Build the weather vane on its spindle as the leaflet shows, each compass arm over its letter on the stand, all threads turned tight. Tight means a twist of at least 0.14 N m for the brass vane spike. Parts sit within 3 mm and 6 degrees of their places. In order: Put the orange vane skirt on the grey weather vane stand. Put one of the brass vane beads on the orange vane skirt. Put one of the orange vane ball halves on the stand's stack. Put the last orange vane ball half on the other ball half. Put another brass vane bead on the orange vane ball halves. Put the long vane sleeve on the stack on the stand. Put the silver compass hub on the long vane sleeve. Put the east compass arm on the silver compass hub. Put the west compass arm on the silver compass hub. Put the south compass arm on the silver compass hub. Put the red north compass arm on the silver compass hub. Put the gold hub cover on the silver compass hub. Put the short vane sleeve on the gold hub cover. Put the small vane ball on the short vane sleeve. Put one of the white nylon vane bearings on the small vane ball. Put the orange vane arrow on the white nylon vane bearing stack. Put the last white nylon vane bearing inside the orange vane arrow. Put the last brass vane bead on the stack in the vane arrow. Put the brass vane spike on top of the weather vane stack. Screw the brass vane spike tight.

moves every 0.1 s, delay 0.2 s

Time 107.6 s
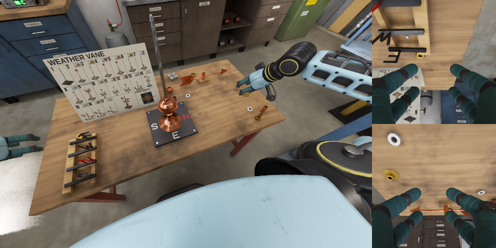C557 R568594355483587547406500466032t519475631i519524631m481524631r481475631e623539268 L371594285483587547406500466043t519529632i519470631m481471631r481529631e384543182

L506516551496498499500
L506525552496498499500
L506532549497497499500
L505537544497497499500
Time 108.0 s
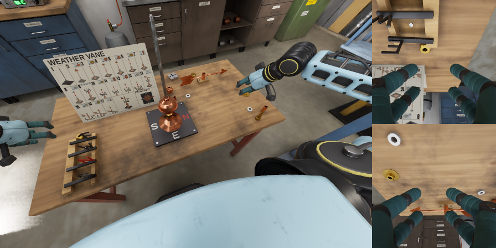C557 R568594355483587547406500466032t519475631i519524631m481524631r481475631e623539268 L372599302484589542407500464043t519529632i519470631m481471631r481529631e377550203

L505539539498498499500
L504536531498499500500
L503529523499499500500
L502517513
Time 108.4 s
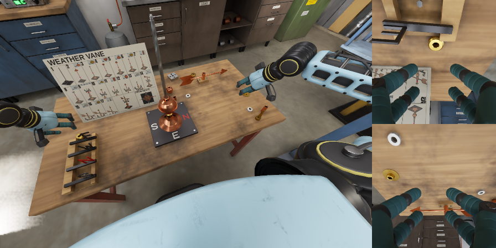C557 R568594355483587547406500466032t519475631i519524631m481524631r481475631e623539267 L374613317484591538408500462043t519529632i519470631m481471631r481529631e378557220

hold
hold
hold
hold
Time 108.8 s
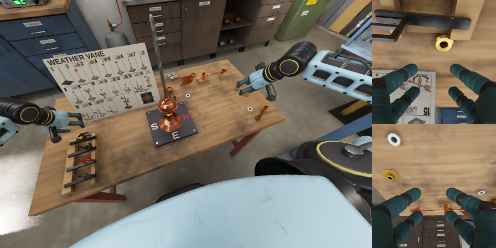C557 R568594355483587547406500466032t519475631i519524631m481524631r481475631e623539267 L374617320484591537408500461043t519529632i519470631m481471631r481529631e379559223

L499489490
L498476480502500501500
L497465469503501501500
L496460462503502501500
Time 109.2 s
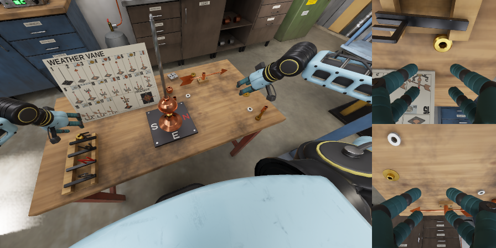C557 R568594355483587547406500466032t519475631i519524631m481524631r481475631e623539267 L374615318484591538408500461043t519529632i519470631m481471631r481529631e378559222

L495460456503502501500
L495463452503502501500
L495470448503502501500
L495477447503502501500
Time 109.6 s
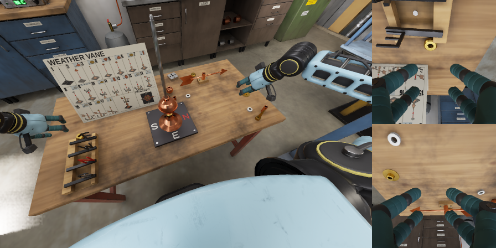C557 R568594355483587547406500466032t519475631i519524631m481524631r481475631e623539267 L373601305483589542407500463043t519529632i519470631m481471631r481529631e377553208

L496486452503502501500
L497494462503502500500e516487459
L498498477
hold
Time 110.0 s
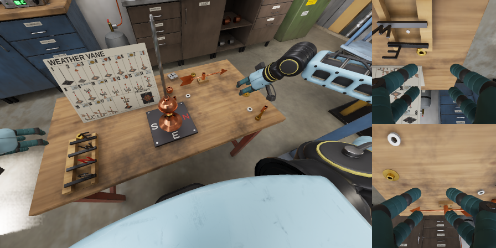C557 R568594355483587547406500466032t519475631i519524631m481524631r481475631e623539268 L371594288482587546406499465043t519529632i519470631m481471631r481529631e381544188

L500500497
hold
hold
hold
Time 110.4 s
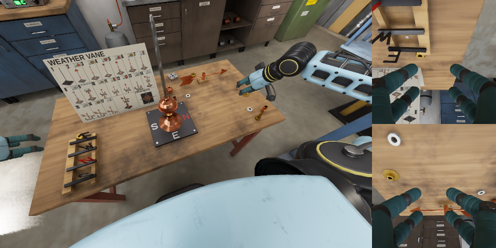C557 R568594355483587547406500466032t519475631i519524631m481524631r481475631e623539268 L371594284483586547406500466043t519529632i519470631m481471631r481529631e384543182

R500495499e500496500 L500496498e500496500
R500489500e500490500 L500489499e500489500
R500481500e500483500 L500481499e500483500
R501474499e500480499 L500474499e500479500
R501473499e500479499 L500473499e500479500
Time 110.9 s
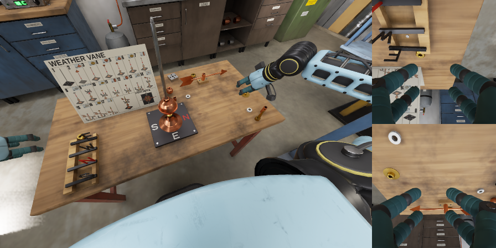C557 R568593355483587547406500466032t519475631i519524631m481524631r481475631e623540268 L371594284483587547406500466043t519529632i519470631m481471631r481529631e384543182

R500476499e500481500 L500476499e500480500
R500481499e500482500 L501481499e499482501
R500480499e500480500 L500480499e500481501
R500481499e500480500 L501481499e500480500
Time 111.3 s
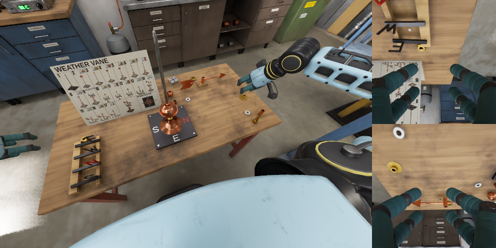C557 R568592355483587547406500466032t519475631i519524631m481524631r481475631e623539268 L371592284483587547406500466043t519529632i519470631m481471631r481529631e384542182

R500481499e500480500 L500481499e500480500
R501481499e500481500 L501481499e500481501
R501482499e500482500 L500482499e499482501
R501479499e500480500 L500479499e500479501
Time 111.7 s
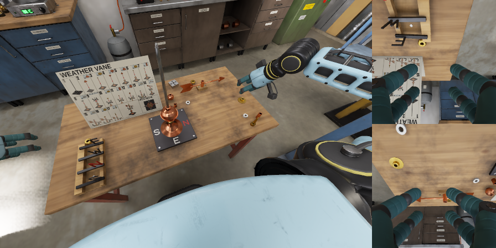C557 R568592355483587547406500466032t519475631i519524631m481524631r481475631e623540268 L371592284483587547406500466043t519529632i519470631m481471631r481529631e384543182

R500478499e500479500 L500479499e500479500
R500479499e500479500 L501478499e500479500
R500480499e500480500 L501480499e499480500
R500481499e500479501 L500481499e500478501
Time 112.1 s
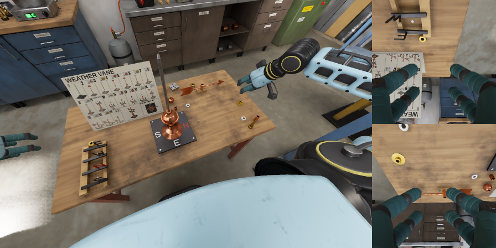C557 R568592355483587547406500466032t519475631i519524631m481524631r481475631e623540268 L371592284483587547406500466043t519529632i519470631m481471631r481529631e384543182

R500485499e500480501 L500486499e499480501
hold
hold
hold
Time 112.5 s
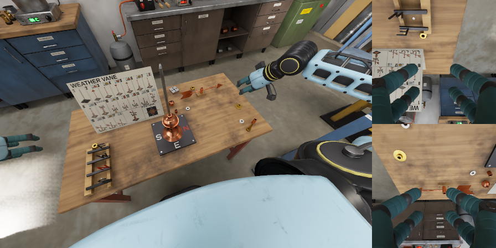C557 R568594355483587547406500466032t519475631i519524631m481524631r481475631e623540268 L371594284483587547406500466043t519529632i519470631m481471631r481529631e384543182

hold
hold
L501512509498501500500
L500527519495502499500
L500542529492503498500
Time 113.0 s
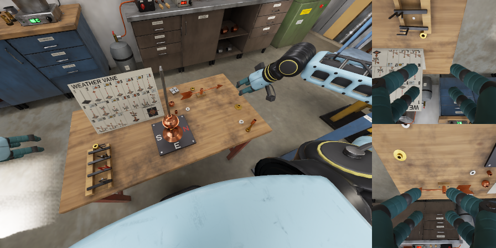C557 R568594355483587547406500466032t519475631i519524631m481524631r481475631e623540268 L371594284483587547406500466043t519529632i519470631m481471631r481529631e384543182

L500549534490504497500
L501553536490504497500
L501554536490504497500
L501554536490503498500
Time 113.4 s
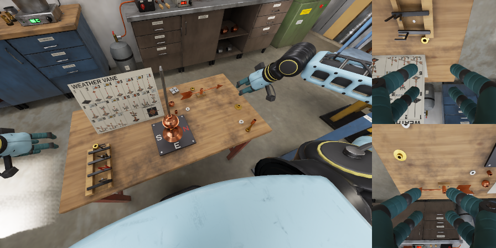C557 R568594355483587547406500466032t519475631i519524631m481524631r481475631e623540268 L371607293487591540405500469043t519529632i519470631m481471631r481529631e379548195

L502555536490503498500
L502555536490504498500
L501553534491504498500
L501545529493503499500
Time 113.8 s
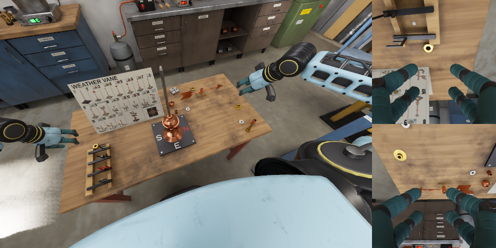C557 R568594355483587547406500466032t519475631i519524631m481524631r481475631e623540268 L371629308493596527403500474043t519529632i519470631m481471631r481529631e378561221

L501536522494502500500
L501521513
hold
hold
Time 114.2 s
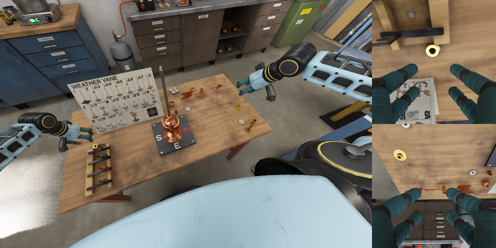C557 R568594355483587547406500466032t519475631i519524631m481524631r481475631e623540267 L371644317496598518403501477043t519529632i519470631m481471631r481529631e383567234

L500500499
hold
hold
hold
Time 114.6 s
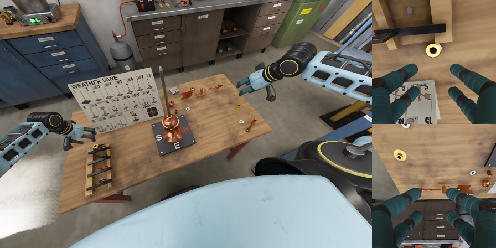C557 R568594355483587547406500466032t519475631i519524631m481524631r481475631e623540267 L371646318496598517403500478043t519529632i519470631m481471631r481529631e385569237

L500513499502500500500
L501527498505500501500
L501535497505500501500
L500534498505500501500t500499499i500501500m500501500r500499500
L500527499t500495499i500506499m500506499r500494499
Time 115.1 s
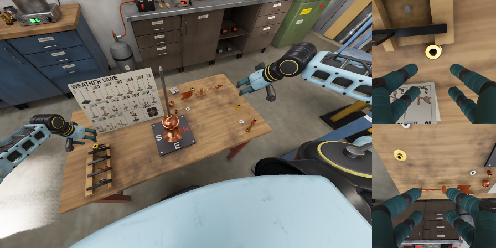C557 R568594355483587547406500466032t519475631i519524631m481524631r481475631e623540267 L371651318495598519402500478043t519529632i519470631m481471631r481529631e385570237

L500520500t500499499i500500501m500500501r500500501
L500511500t500496499i500505499m500505499r500495499
Lt500502501i500499501m500498501r500501501
Lm500499500r500501500
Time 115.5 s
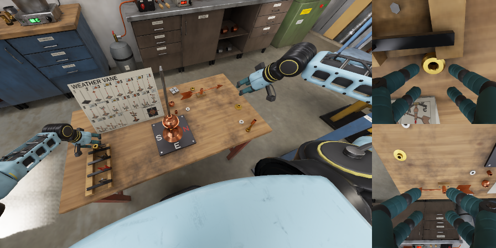C557 R568594355483587547406500466032t519475631i519524631m481524631r481475631e623540267 L371661318495597523402500478037t519526631i519473631m481474630r481527631e388575237

Lt500496501i500505501m500505501r500495501
Lt500488500i500512500m500512500r500488500
Lt500487500
Lt500497499i500505499m500504499r500496499
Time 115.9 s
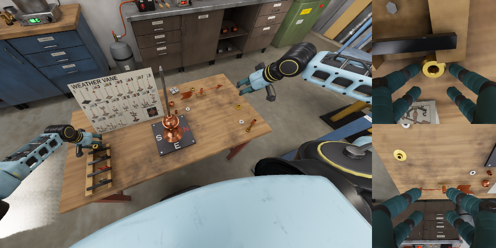C557 R568594355483587547406500466032t519475631i519524631m481524631r481475631e623540267 L371662318495597523402500478038t519527631i519473631m481473631r481527631e388576238

Lt500496498i500509497m500504498r500496498
Lt500496497i500511496m500504497r500496497
Lt500492498i500514496m500507498r500493498
hold
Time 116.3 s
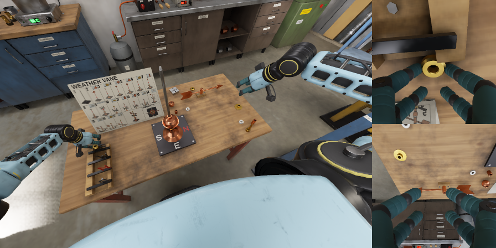C557 R568594355483587547406500466032t519475631i519524631m481524631r481475631e623540267 L371662319495597523402500478028t519521632i519477632m481483631r481517631e388576238

Li500512497
hold
hold
L500486499
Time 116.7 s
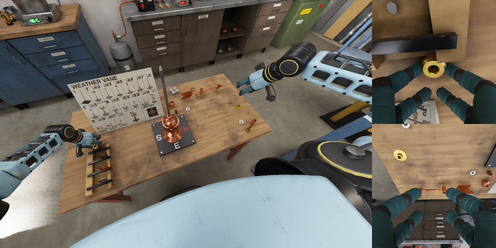C557 R568594355483587547406500466032t519475631i519524631m481524631r481475631e623540267 L371662318495597523403500478027t519521631i519478631m481489629r481511629e388576238

L500472499501500500500e489485492
L501456500
L503448499500501500500
L510442501500503500500
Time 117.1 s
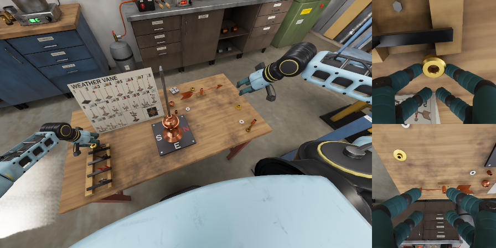C557 R568594355483587547406500466032t519475631i519524631m481524631r481475631e623540267 L372656318494597524403500478027t519521631i519478632m481490628r481510629e387573236

L519441503500505500500
L529443505500507499500
L536446506500509499500
L541449507499511499500
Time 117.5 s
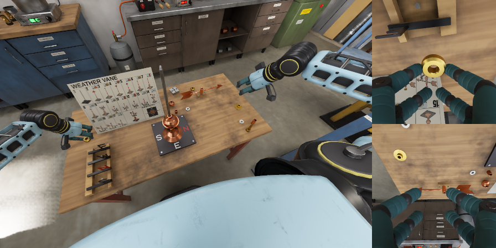C557 R568594355483587547406500466032t519475631i519524631m481524631r481475631e623540267 L376636319495597525402499481027t519521631i519478632m481490628r481510629e382565232

L543450508499512500500e500485510
L544450508499512500500e501484512
L544451507500512500500
L545451507500511499500
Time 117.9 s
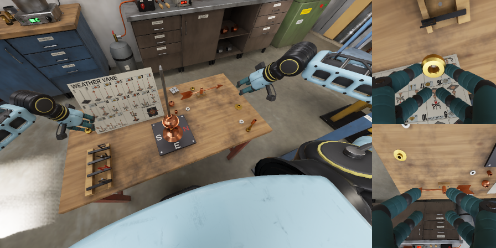C557 R568594355483587547406500466032t519475631i519524631m481524631r481475631e623540267 L390618322498597525400499494027t519521631i519478632m481490628r481510629e381560232

L545451507500512499500
L545451507499512499500
L544450507499512500500
L545451507500512500500
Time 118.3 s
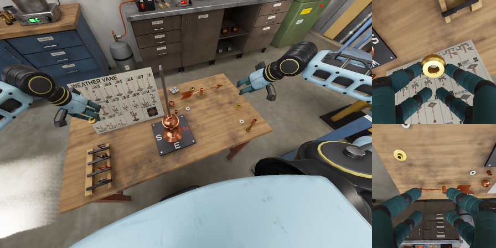C557 R568594355483587547406500466032t519475631i519524631m481524631r481475631e623540267 L406601325501597525400499508027t519521631i519478632m481490628r481510629e382555237

L545451507500511499500
L544451506500511499500
L543451506500511499500e520477530
L543451506500512500500e521475527
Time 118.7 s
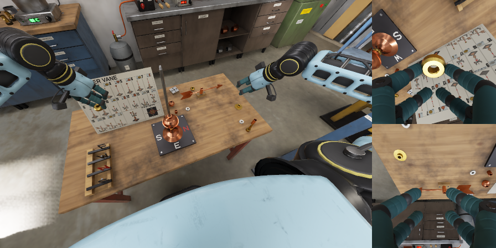C557 R568594355483587547406500466032t519475631i519524631m481524631r481475631e623540267 L422583328505597524402499522027t519521631i519478632m481490628r481510629e386550246

L544451506500512500500
L544452506500512500500
R500499499 L545453506500511500500
L547457507500511499500
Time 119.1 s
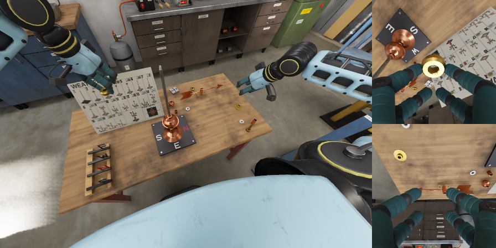C557 R568594355483587547406500466032t519475631i519524631m481524631r481475631e623540267 L437566330508597523407499536027t519521631i519478632m481490628r481510629e393542256

L551462507501511499500
L555469508501511500500
L558476508501510500500
L560485509501509500500e547484519
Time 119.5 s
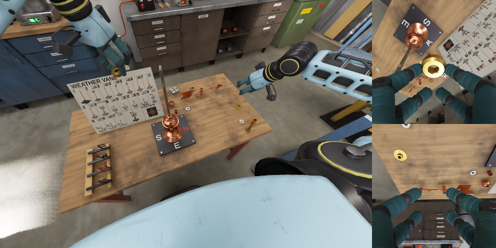C557 R568594355483587547406500466032t519475631i519524631m481524631r481475631e623540267 L455551333512597521413500549027t519521631i519478632m481490628r481510629e405533266

L560493509501508500500e548486516
L550499507501506500500
L538501505501504499500
L521501502501502499500
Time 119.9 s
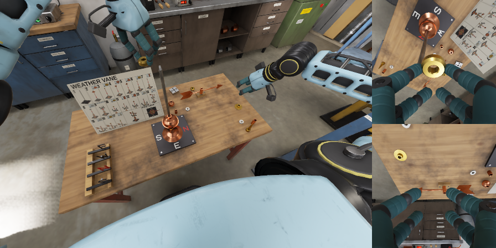C557 R568594355483587547406500466032t519475631i519524631m481524631r481475631e622540267 L476546337513597519419499558027t519521631i519478632m481490628r481510629e422527273

hold
hold
hold
hold
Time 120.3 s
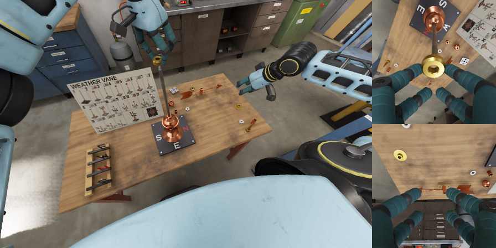C557 R568594355483587547406500466032t519475631i519524631m481524631r481475631e622540267 L484547338514597519420500560027t519521631i519478632m481490628r481510629e430526275

hold
hold
hold
L498499498
hold
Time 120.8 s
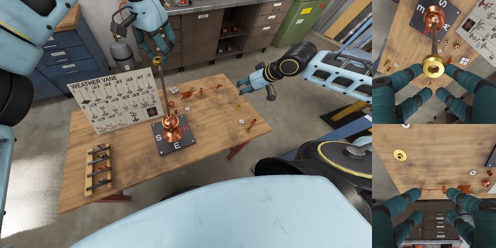C557 R568594355483587547406500466032t519475631i519524631m481524631r481475631e622540267 L484547338514597519420500560027t519521631i519478632m481490628r481510629e430526275

hold
hold
L500504498
L500508499
L499512499
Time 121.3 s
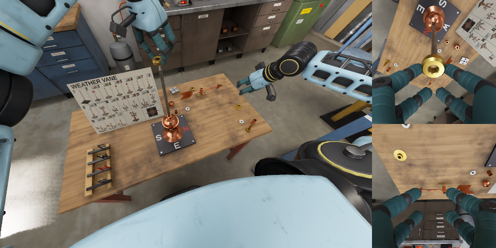C557 R568594355483587547406500466032t519475631i519524631m481524631r481475631e622540267 L484547338514597520420500560027t519521631i519478632m481490628r481510629e430526275

L499514499
L499516498
L499518498501500499500
L499520498506500495500
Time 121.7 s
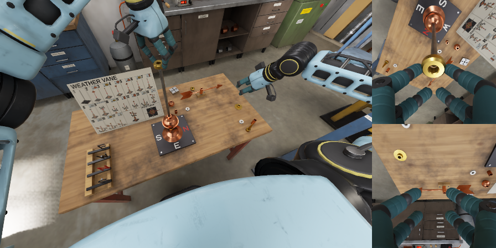C557 R568594355483587547406500466032t519475631i519524631m481524631r481475631e622540267 L484551339514597520420500560027t519521631i519478632m481490628r481510629e429528276

L497522497512500491500
L496522494518500486500
L495523493522500483500
Re500500501 L495528493522501482500e450540475
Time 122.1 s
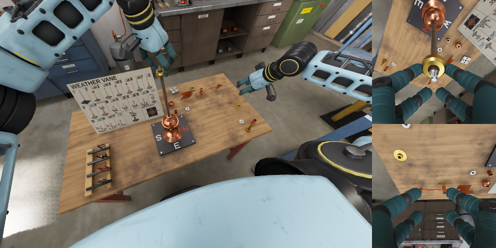C557 R568594355483587547406500466032t519475631i519524631m481524631r481475631e622540267 L484558339519595526420499560027t519521631i519478632m481490628r481510629e421534275

L496535493520501484500e459540474
L497545495513501489500e473537479
L498553496
L499559497
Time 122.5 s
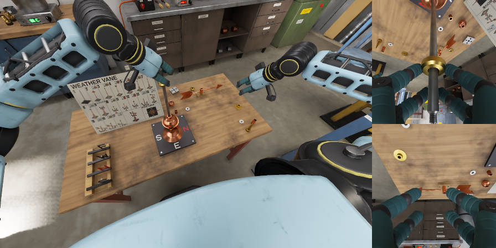C557 R568594355483587547406500466032t519475631i519524631m481524631r481475631e623540267 L483568338536579549420499560027t518521631i519478632m481490628r481510629e404548267

L500561498
L499562498
L499561498
L499555498
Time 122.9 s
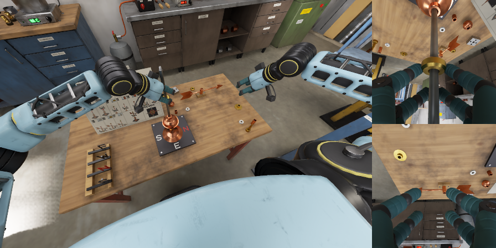C557 R568594355483587547406500466032t519475631i519524631m481524631r481475631e623540267 L483588337541574553420500561027t518521632i519478632m481490628r481510629e400560262

L499547498
L499533498
L499522498t500494498i500510497
L499511498t500498499i500503499
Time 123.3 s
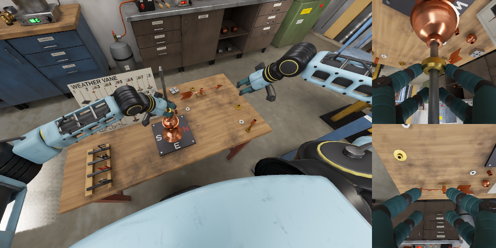C557 R568594355483587547406500466032t519475631i519524631m481524631r481475631e623540267 L483608337541574553421500561027t518521632i519478632m481490628r481510629e401569260

Lt500501500i500499500m500499500r500501500
Lt500503500i500496500m500497500r500504500
Lt500505500i500495500m500494500r500506500
Lt500510500i500490500m500485502r500515502
